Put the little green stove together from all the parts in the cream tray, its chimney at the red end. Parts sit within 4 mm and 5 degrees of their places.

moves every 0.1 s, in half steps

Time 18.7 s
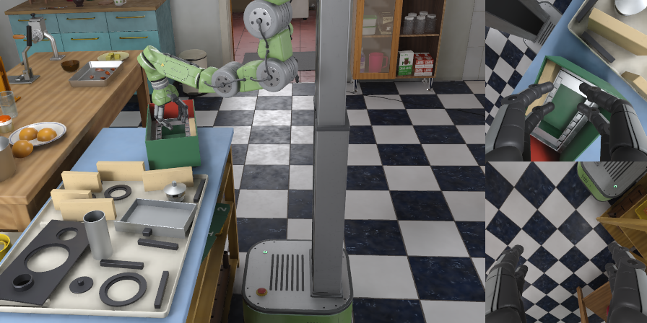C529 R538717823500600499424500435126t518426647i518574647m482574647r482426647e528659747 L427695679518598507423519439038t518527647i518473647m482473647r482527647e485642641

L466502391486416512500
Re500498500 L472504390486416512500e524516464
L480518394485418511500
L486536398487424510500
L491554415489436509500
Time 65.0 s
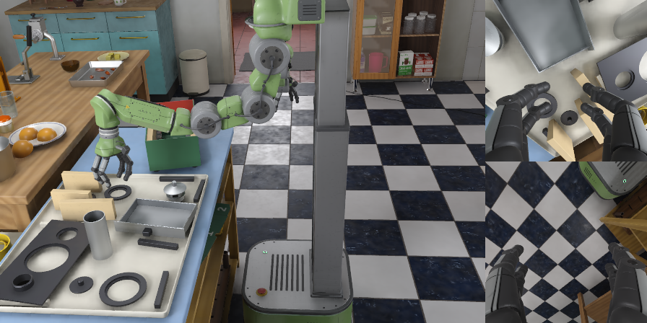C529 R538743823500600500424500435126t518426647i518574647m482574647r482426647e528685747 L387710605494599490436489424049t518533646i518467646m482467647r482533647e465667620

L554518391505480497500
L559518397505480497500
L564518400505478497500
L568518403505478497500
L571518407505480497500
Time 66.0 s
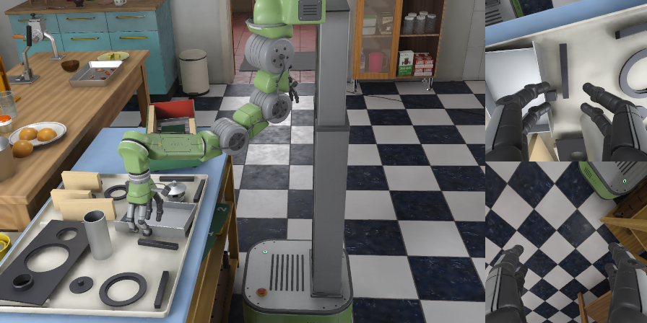C529 R538743823500600500424500435126t518426647i518574647m482574647r482426647e528685747 L421720558499600499467499406049t518533646i518467646m482467647r482533647e483674603

L543532467502490499500
L524528483500494500500
L510516494
L502508498
L500502500500500500500
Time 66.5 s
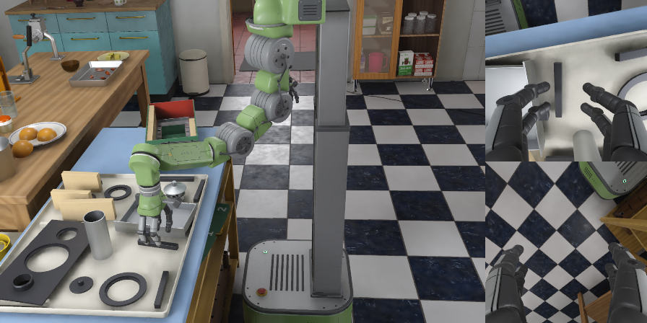C529 R538743823500600500424500435126t518426647i518574647m482574647r482426647e528685747 L427726554500600499472499404049t518533646i518467646m482467647r482533647e486676602

hold
hold
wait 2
L501500502
hold
hold
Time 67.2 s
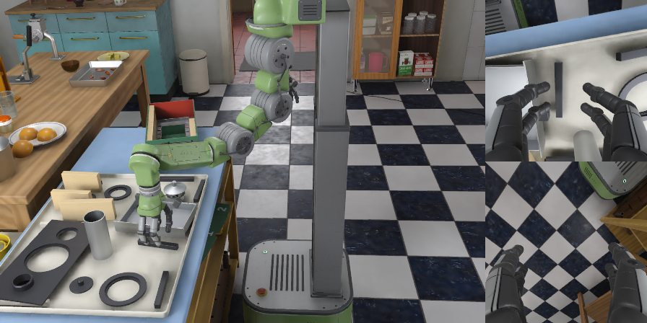C529 R538743823500600500424500435126t518426647i518574647m482574647r482426647e528685747 L427726554500600500472499404049t518533646i518467646m482467647r482533647e486676602

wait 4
L502508500
L502518500
L502530499
L500536498
L502536499
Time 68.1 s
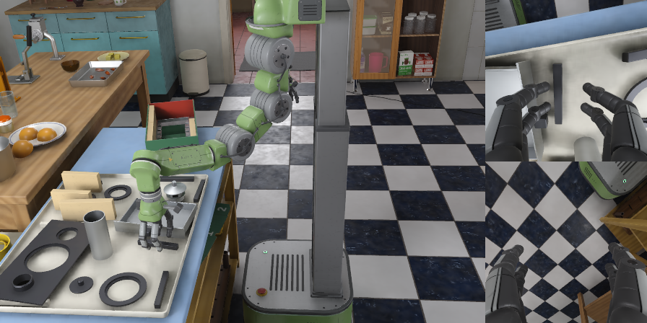C529 R538743823500600500424500435126t518426647i518574647m482574647r482426647e528685747 L427732554500600500472500404049t518533646i518467646m482467647r482533647e486678602

L502530500
L502520500500498500500
L500508500
L501502494500500500500
L499500487
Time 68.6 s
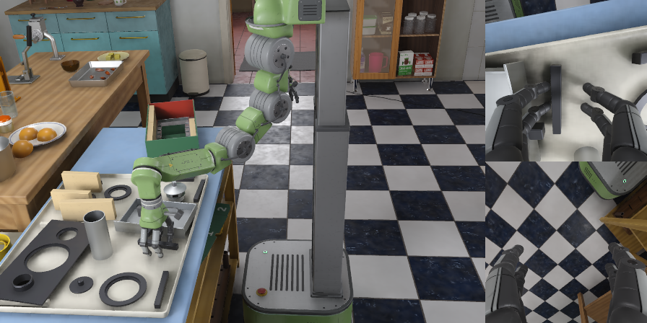C529 R538743823500600500424500435126t518426647i518574647m482574647r482426647e528685747 L427737553500600500472500404049t518533646i518467646m482467647r482533647e486680602

L498498483
L498498483
L498498489
L499498494
L500500498
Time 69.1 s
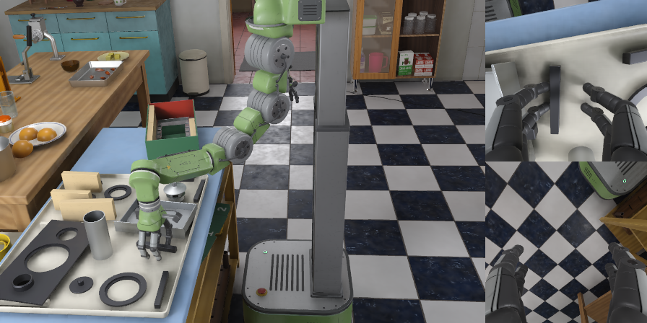C529 R538743823500600500424500435126t518426647i518574647m482574647r482426647e528685747 L426737550500600500472500404050t518533646i518467646m482466647r482533647e485679600

hold
Lm500501500
hold
Lt500498500i500503500m500503500r500497500
L504498507t500492500i500508500m500508500r500492500
L505498513t500488500i500512500m500512500r500488500
L505500515t500488500i500512500m500512500r500488500
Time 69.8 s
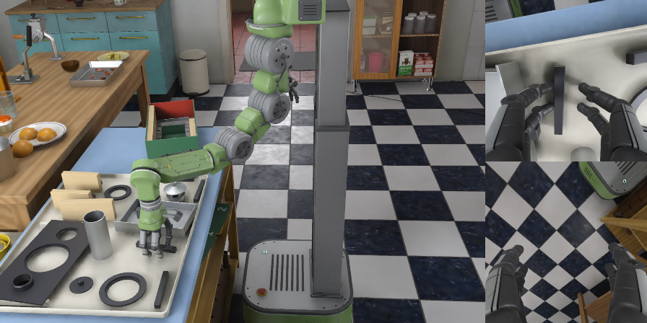C529 R538743823500600500424500435126t518426647i518574647m482574647r482426647e528685747 L426737552500600500472500404033t518524647i518475647m482475647r482524647e485679601

L504498511t500488500i500512500m500512500r500488500
L504498507t500489500i500512500m500513500r500488500
L504500507t500499500i500502499m500503499r500498499
L504500507t500498497i500507496m500508495r500493496
L503500507t500492494i500514492m500514492r500486492
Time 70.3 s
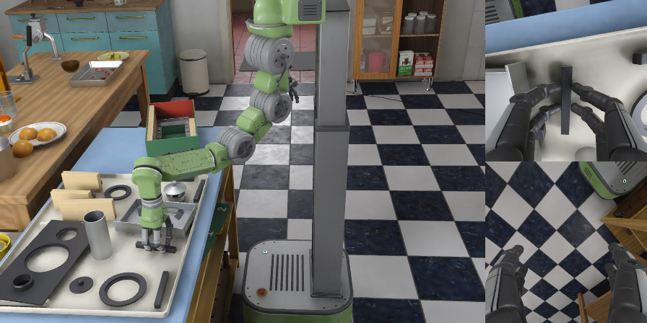C529 R538743823500600500424500435126t518426647i518574647m482574647r482426647e528685747 L427737554500600500472500404013t518515645i518486645m482486645r482514645e487680602

Lt500487493i500519490m500519490r500481490
Lt500489495i500516492m500517492
L502498500i500515493r500483492
Li500515494m500516493
hold
Lt500490496
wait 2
L502488500
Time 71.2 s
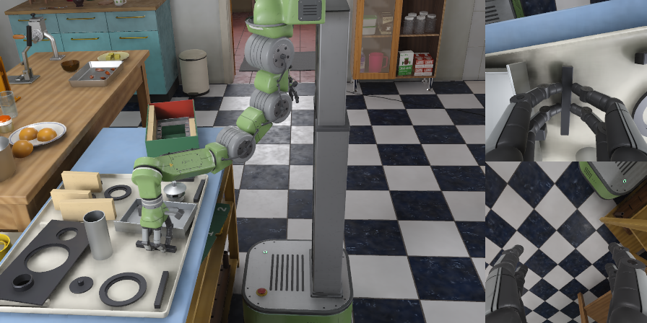C529 R538743823500600500424500435126t518426647i518574647m482574647r482426647e528685747 L427737555500600500472500404010t518514644i518487644m482487644r482513644e487680603

L502478500
L502470500
L502470499
L502476499
hold
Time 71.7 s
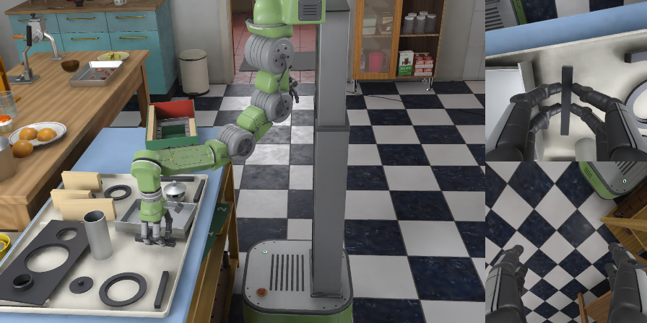C529 R538743823500600500424500435126t518426647i518574647m482574647r482426647e528685747 L427731554500600500472500404010t518514644i518487644m482487644r482513644e487678603

L500494500
hold
hold
hold
L502484500
L499468504
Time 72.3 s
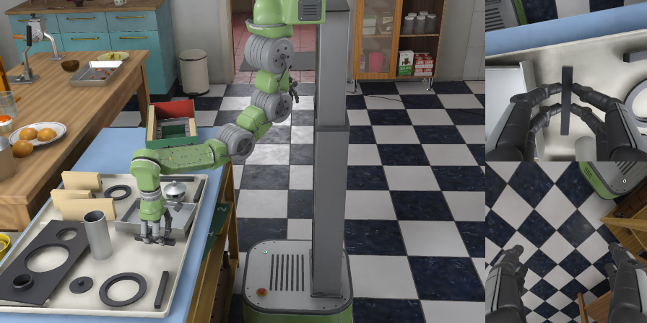C529 R538743823500600500424500435126t518426647i518574647m482574647r482426647e528685747 L427730555500600500472500404010t518514644i518487644m482487644r482513644e486678602

L484448517500498500500
L464438533502496500500
L444440555502496500500
L432452571500494500500
L428466582500492500500
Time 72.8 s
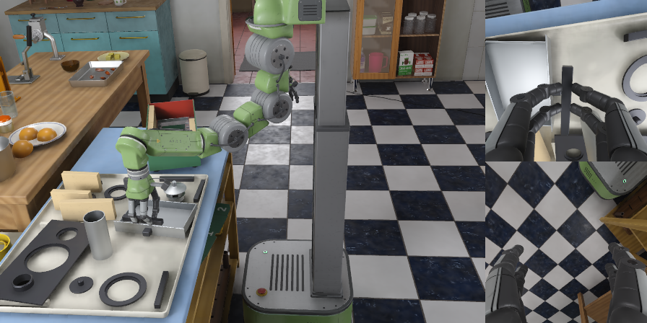C529 R538743823500600500424500435126t518426647i518574647m482574647r482426647e528685747 L417717565500600500476500403010t518514644i518487644m482487644r482513644e481670604

L426472590500492500500
L431474595502492500500
L436476598502494500500
L444476600501494502500
L447474605500492502500
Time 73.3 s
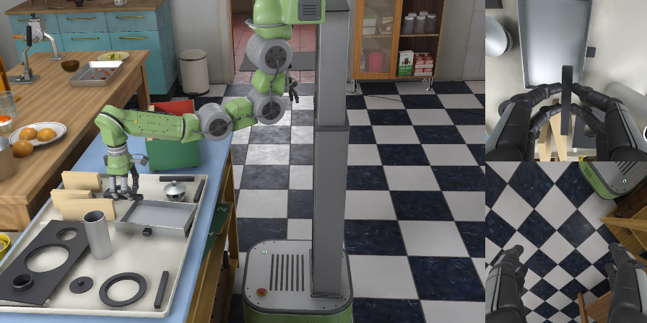C529 R538743823500600500424500435126t518426647i518574647m482574647r482426647e528685747 L399711589501600500482500402010t518514644i518487644m482487644r482513644e471663612

L452474610500492500500
L457474613502492500500e470478542
L463476617501492502500e471482545
L469476618501494502500e473480545
L475474619502494500500
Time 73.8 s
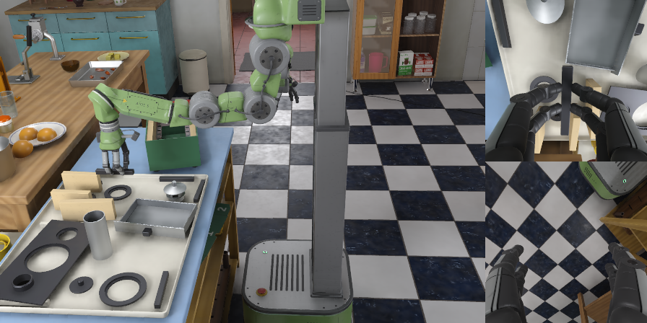C529 R538743823500600500424500435126t518426647i518574647m482574647r482426647e528685747 L387705619500600499489499401010t518514644i518487644m482487644r482513644e463658623

L480474623502492500500
L486476624500492500500
L493476628502492500500
L499474627502492500500
L505474628501494502500
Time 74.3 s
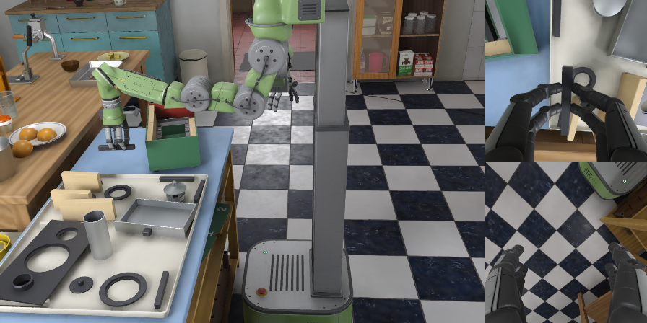C529 R538743823500600500424500435126t518426647i518574647m482574647r482426647e528685747 L384699652501600500496500400010t518514644i518487644m482487644r482513644e458649637

L513474630501494502500
L521476630502492500500
L528474630502492500500e498474563
L534474629502492500500e502476564
L540476628500494500500e506478565
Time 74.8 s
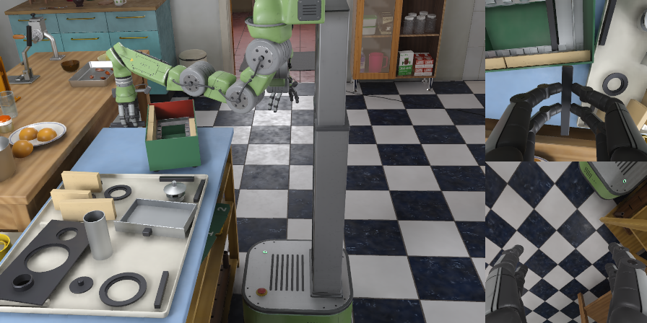C529 R538743823500600499424500435126t518426647i518574647m482574647r482426647e528685747 L389693686500600500503500400010t518514644i518487644m482487644r482513644e458643653

L547474626502494500500e507480567
L555474626502492500500e513478567
Re500498502 L562474625502492500500e515482567
L568476622502492500500e520482566
L573482618502494500500e524480563
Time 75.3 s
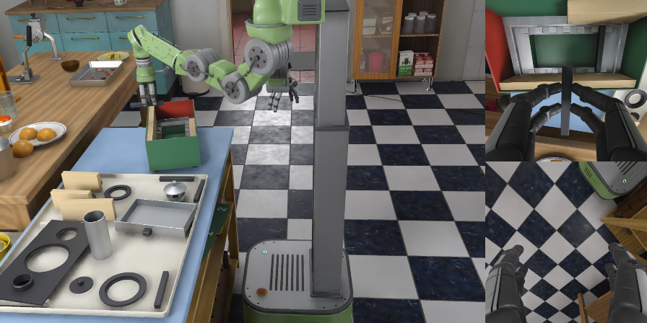C529 R538743823500600499424500435126t518426647i518574647m482574647r482426647e528685747 L403688719500600499509499400010t518514644i518487644m482487644r482513644e462637671

L576500608502494500500e530486558
Re500500502 L575528595502494500500e529504552
Re500498502 L558562567500494500500e524528538
L540586542
L518600519
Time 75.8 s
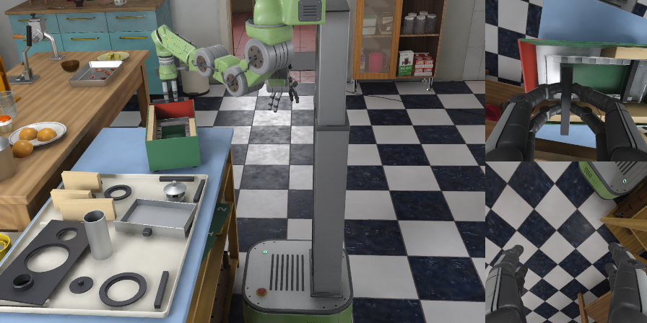C529 R538743824500600500424500435126t518426647i518574647m482574647r482426647e528684747 L419698741500600499514499401010t518514644i518487644m482487644r482513644e468640682

L507598504
L501582496
L501562494
L499534496
L501516496
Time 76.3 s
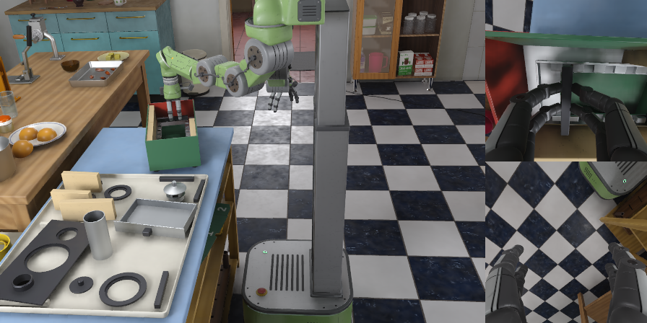C529 R538743823500600500424500435126t518426647i518574647m482574647r482426647e528684747 L420717742501600499514499401010t518514644i518487644m482487644r482513644e469648683

hold
hold
hold
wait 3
L503496497
L503496495
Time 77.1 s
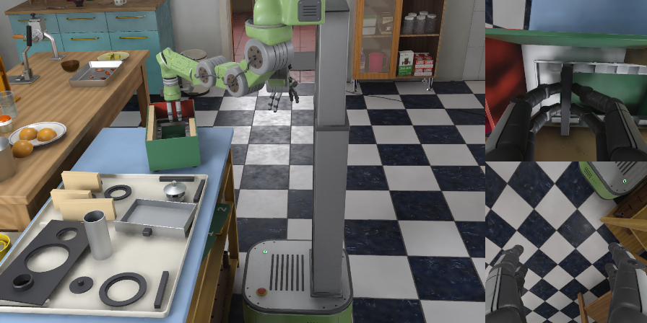C529 R538743823500600499424500435126t518426647i518574647m482574647r482426647e528684747 L420718742500600500514500401010t518514644i518487644m482487644r482513644e469649683

hold
hold
hold
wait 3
Re500488502 L500504498e495486505
L500514498e492484506
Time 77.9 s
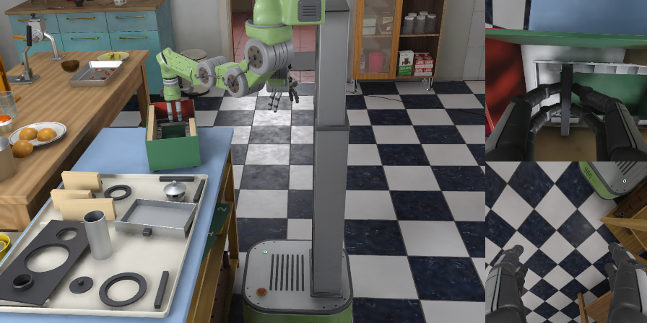C529 R538743823500600499424500435126t518426647i518574647m482574647r482426647e528684747 L420718742500600500514500401010t518514644i518487644m482487644r482513644e469649683

L500520498500500500500e494492507
L503524497e497504505
Re500500502 L500516498e497506505
L502508499e497502503
Le500498502
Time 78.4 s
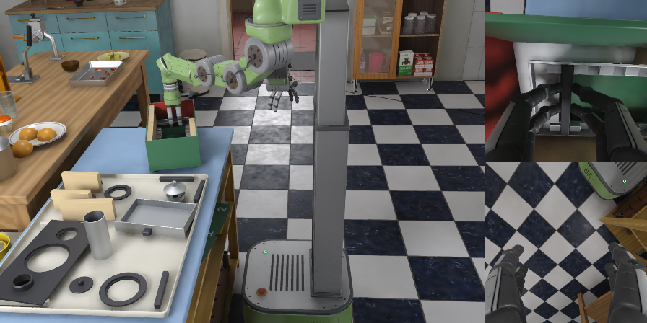C529 R538743823500600499424500435126t518426647i518574647m482574647r482426647e528683747 L419723742501600499514499401010t518514644i518487644m482487644r482513644e468648683

L503498497500500500500
hold
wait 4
Lt500495498i500508497m500508497r500491497
Lt500499500i500501500m500501500r500499500
Lt500501500i500499500m500499500r500501500
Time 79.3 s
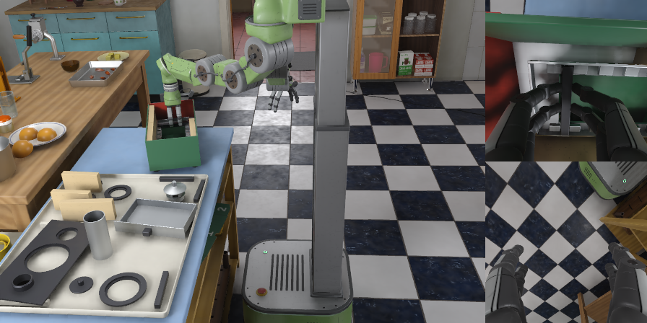C529 R538743823500600500424500435126t518426647i518574647m482574647r482426647e528683747 L419723742501600499514499401012t518515645i518486644m482486644r482514645e468648684

Lt500501500i500499500m500499500
L503494497
L503482497
L502478499
L502480499
Re500498502 L503490497t500501501i500498501m500498501r500502501e500502502
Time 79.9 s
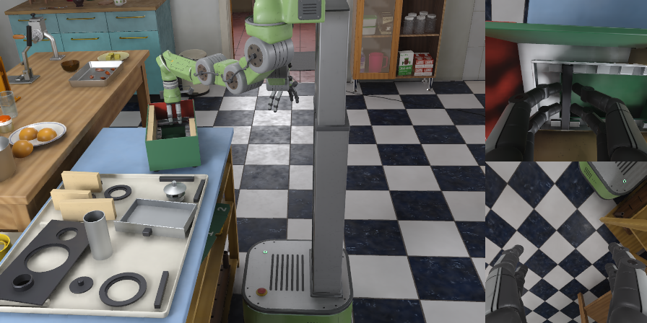C529 R538743823500600499424500435126t518426647i518574647m482574647r482426647e528683747 L419720742501600499514499401014t518516645i518485644m482485644r482515644e468647683

Lt500503501i500496501m500497501r500504501
Li500495502m500496502r500504502
Lt500503501r500504501
Lm500497501
L502490499t500507501i500493501m500493501r500507501
